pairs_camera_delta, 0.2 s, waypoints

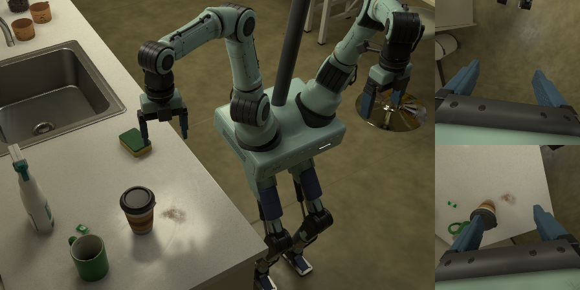R -132 -22 1256, 2 77 63, 96 -19 20, 88. L 415 -100 1266, 1 73 69, 86 -36 37, 94. Camera 1088, -1 -72 -69

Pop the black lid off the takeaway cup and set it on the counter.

R: position x=-39 y=+60 z=-16 rotation rx=-2.9 ry=+7.6 rz=+6.5 | L: position x=+0 y=+0 z=+0
